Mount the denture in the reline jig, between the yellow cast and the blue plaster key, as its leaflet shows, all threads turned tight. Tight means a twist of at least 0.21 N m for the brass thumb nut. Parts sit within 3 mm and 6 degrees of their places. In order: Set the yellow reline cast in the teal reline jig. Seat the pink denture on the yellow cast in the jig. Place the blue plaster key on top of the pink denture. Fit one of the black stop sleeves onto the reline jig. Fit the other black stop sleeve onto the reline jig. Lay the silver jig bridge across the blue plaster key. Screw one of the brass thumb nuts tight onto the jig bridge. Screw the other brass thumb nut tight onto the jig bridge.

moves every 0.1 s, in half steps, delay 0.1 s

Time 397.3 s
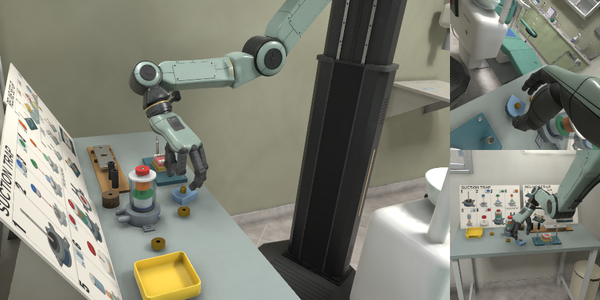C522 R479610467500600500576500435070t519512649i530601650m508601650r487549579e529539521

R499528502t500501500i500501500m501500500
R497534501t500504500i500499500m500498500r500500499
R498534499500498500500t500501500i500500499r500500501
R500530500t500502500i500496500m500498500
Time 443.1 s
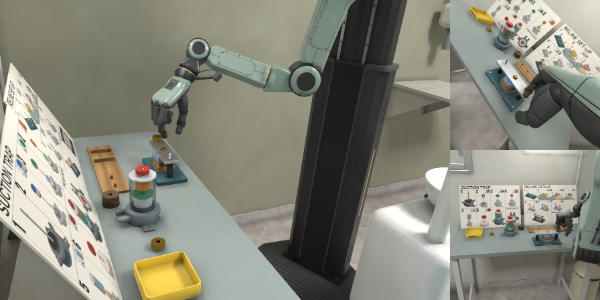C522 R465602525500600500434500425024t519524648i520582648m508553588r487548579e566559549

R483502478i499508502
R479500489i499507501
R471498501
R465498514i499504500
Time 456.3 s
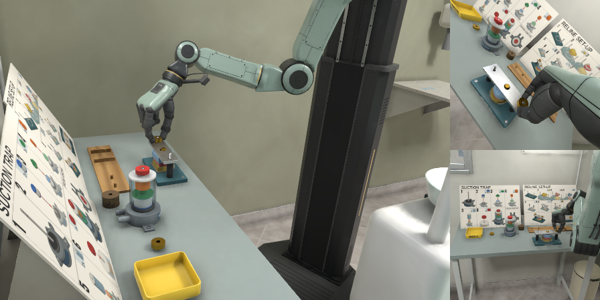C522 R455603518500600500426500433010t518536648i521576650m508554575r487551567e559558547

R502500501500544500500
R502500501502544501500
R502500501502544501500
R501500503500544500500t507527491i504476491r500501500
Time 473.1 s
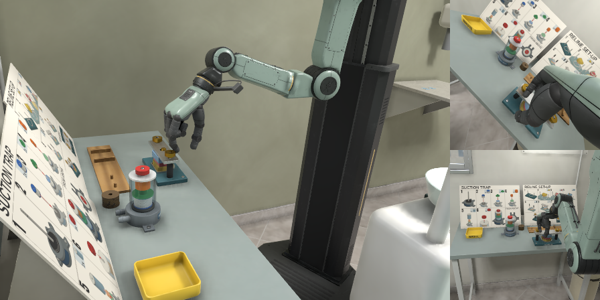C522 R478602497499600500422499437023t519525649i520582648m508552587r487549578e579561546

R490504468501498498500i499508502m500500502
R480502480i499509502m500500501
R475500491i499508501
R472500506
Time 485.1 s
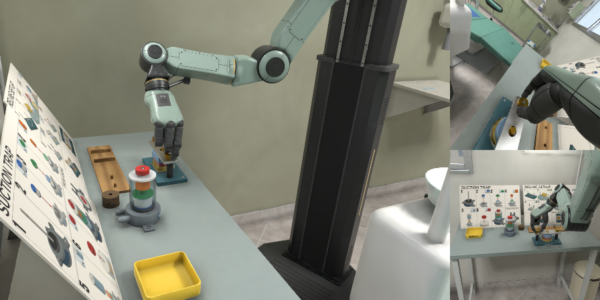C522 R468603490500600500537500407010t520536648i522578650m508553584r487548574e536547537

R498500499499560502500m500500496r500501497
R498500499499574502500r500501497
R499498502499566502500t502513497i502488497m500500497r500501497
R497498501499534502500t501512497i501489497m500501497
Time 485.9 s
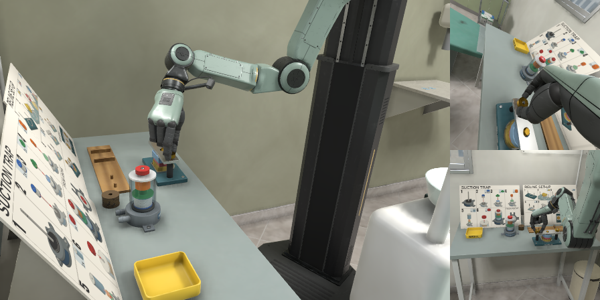C522 R468603490500600500480500402012t520535648i521578650m508553576r487550568e553555541

R497500501500540500500t503523493i503479493r499501499
R497500501502558501500t503525492i504476492
R499500502502556501500t503527491i504475491
R499500502499548502500
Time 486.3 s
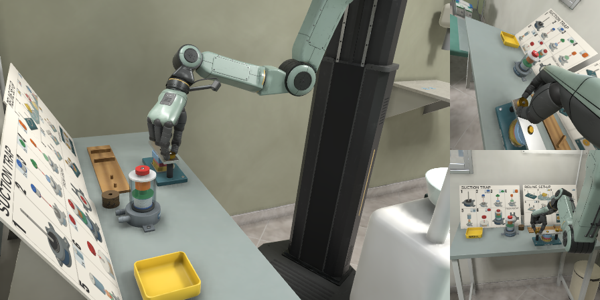C522 R468603490500600500456500410011t519535648i521577650m508554576r486552567e559557541

R498500503499546502500t505526491
R498500503500546500500
R500500500502544501500
R502500501502544501500
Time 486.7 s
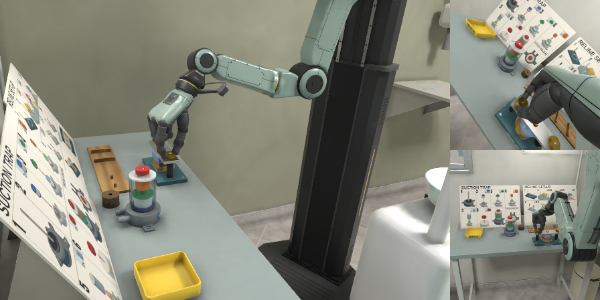C522 R468603490500600499430499429009t518536648i521577649m508554576r486552567e567559542

R502498501500546500500
R500500500500546500500t508525491i504477492
R500500500500546500500
R502498501500546500500t510526491
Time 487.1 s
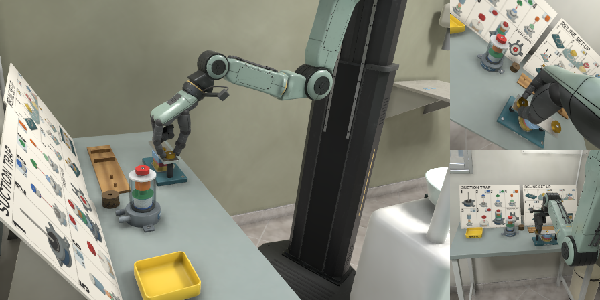C522 R468603490500600500408500460009t515536648i521576649m508554576r486552567e571560542

R502498501500546500500
R500500500501546498500
R502500501501546498500t512525492
R502498501502546501500
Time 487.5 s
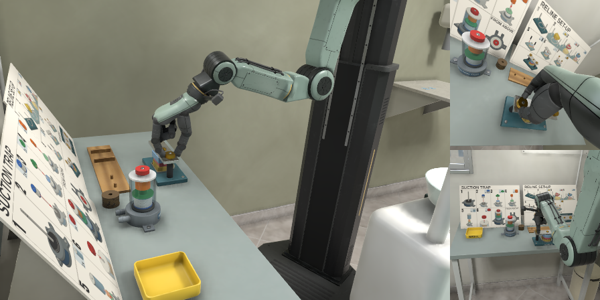C522 R468603490500600500400500494009t514537648i522576649m508554576r486552567e571560540

R502498501500546500500t514525492
R502500501500548500500
R502500501501548498500t516526491
R502498497501546498500
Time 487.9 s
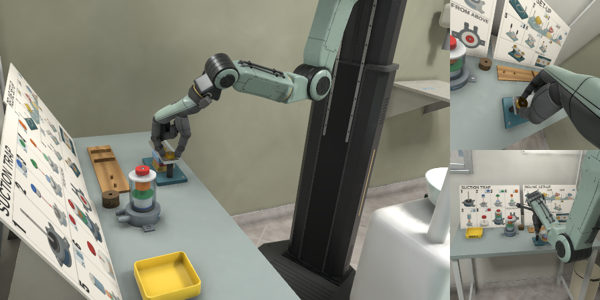C522 R468603490499600500404499528009t514537648i522576649m508554576r486552567e568559536

R498500496500482500500
hold
Ri503480493
hold
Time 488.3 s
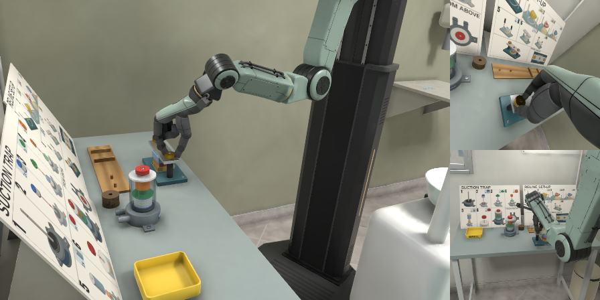C522 R469603492500600501405499530007t520538648i521575649m508554576r486552567e568559536

hold
hold
R499502497500500500500
hold
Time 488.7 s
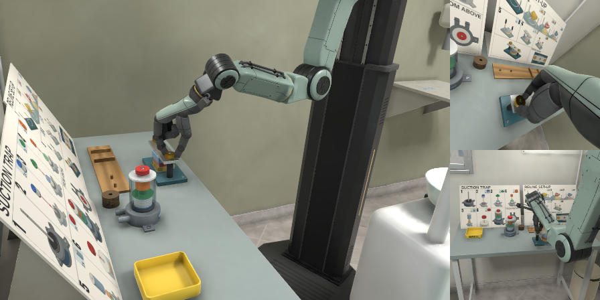C522 R469603492500600501404499530007t520538648i521575649m508554576r486552567e568559536

hold
Rt508523492
R498500499500500500500
hold
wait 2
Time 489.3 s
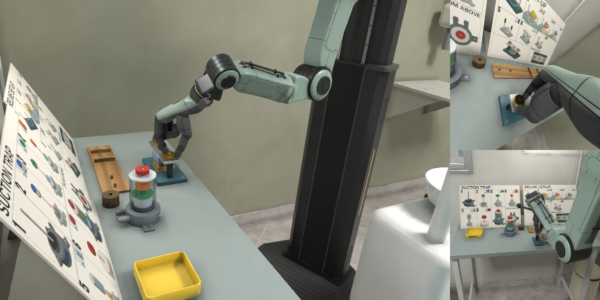C522 R469603492499600501405499530006t522538648i521575649m508553576r486552567e569559537

hold
R500500500500500500500
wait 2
Rt504522492
hold
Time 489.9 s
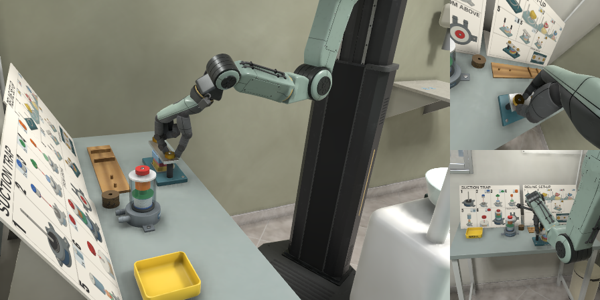C522 R470603493499600502405499530006t524539648i521574649m508553576r486552567e569559537

Rt503524492i504479493
hold
R495500492t502514496i502487496
R491498485497496501500t501501499i500499499
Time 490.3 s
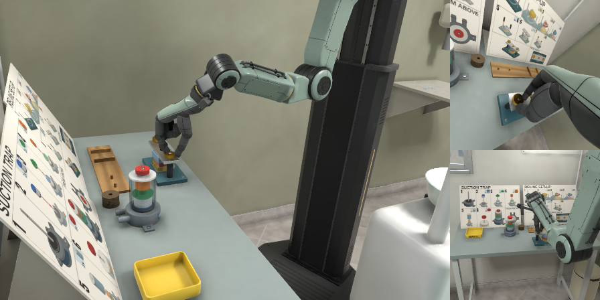C522 R470603493500600502405499531002t523541647i522572649m508553576r486552567e569559537

R490498479496492502500t501498500i500502500
R491498480496490502500t502498500i500502500
R494500487498490499500
R497500493498490499500t504501500i500500499
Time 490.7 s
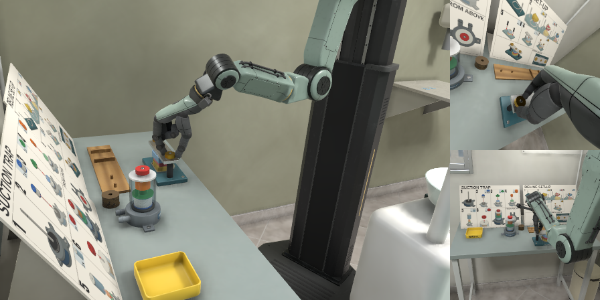C522 R469603492499600501404499527010t520535648i521576649m508553576r486552567e569559537

R499498494499490502500t504500499i499503499
Rt503493499i499509500m500499506r500498505
R499492497t501488500i499515501m500499507r501496508
R498478499t498483500i499515501m500501508r501497509
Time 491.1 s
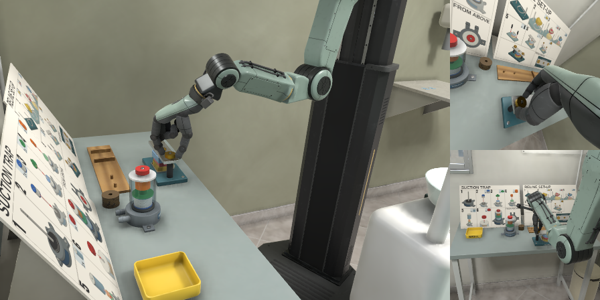C522 R468603491498600500402498521018t523530648i520583649m508553579r486551569e569559537

R500464504499498497500t497486501i500513501m500500507r500499507
R496450517499492497500t497491500m499500506r500500505
R487446535500488500500i500503500m499499505
R478450562500486500500t499499500
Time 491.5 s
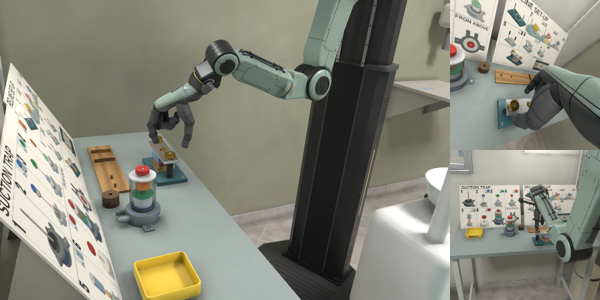C522 R468594493499600500402499518041t520515648i520598650m508553588r486549579e568559537

R469456582500486500500m500500501
R468460591500484500500
R466464595502484501500
R466466595502484501500
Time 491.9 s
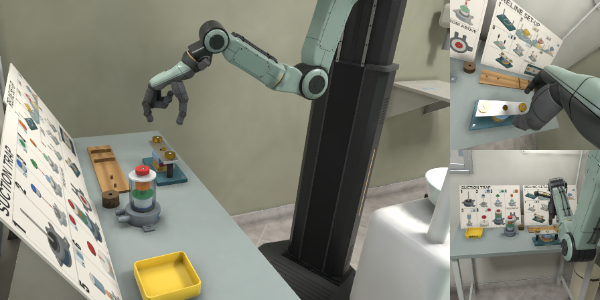C522 R462585508499600499400499507042t520514648i520598650m508552589r487549579e567559541

R467466593500484500500
R466466592500486500500
R468470588502486501500
R472474577502488501500
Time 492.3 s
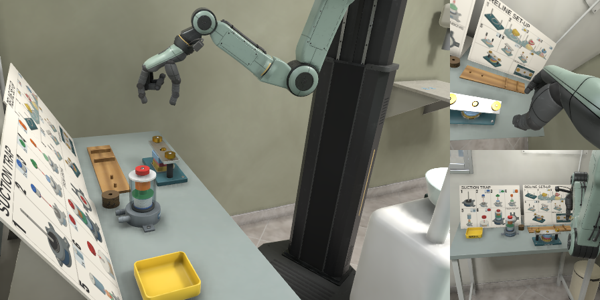C522 R453577532499600499400499494042t520514648i520598650m508552589r487549579e562558546

R479478560501490498500
R484482544503492499500
R489488529502496501500
R496496514
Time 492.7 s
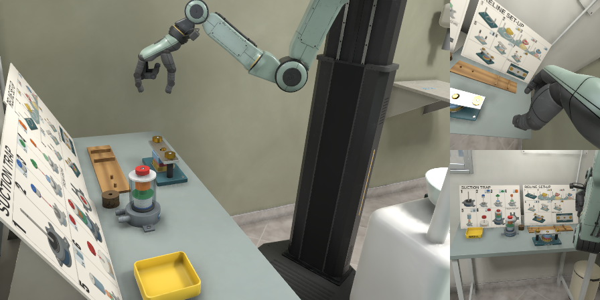C522 R449572544499600500401499486042t520514648i520598650m508552589r487549579e555556550

R501500503
hold
hold
hold
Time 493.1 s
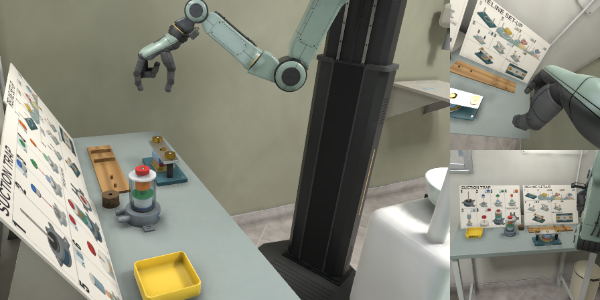C522 R449572545499600500401499486042t520514648i520598650m508552589r487549579e554556550

hold
hold
hold
hold
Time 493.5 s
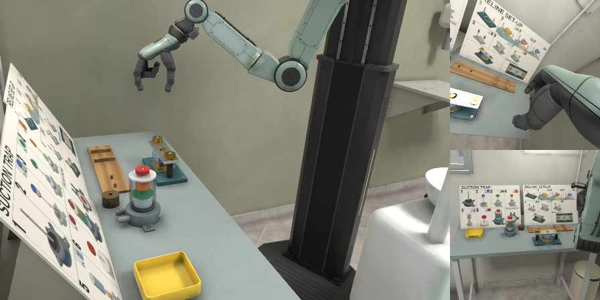C522 R449572545499600500401499486042t520514648i520598650m508552589r487549579e554556550

hold
hold
hold
hold
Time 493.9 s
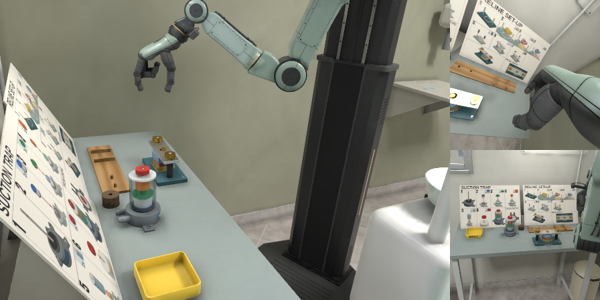C522 R449572545499600500401499486042t520514648i520598650m508552589r487549579e554556550

done
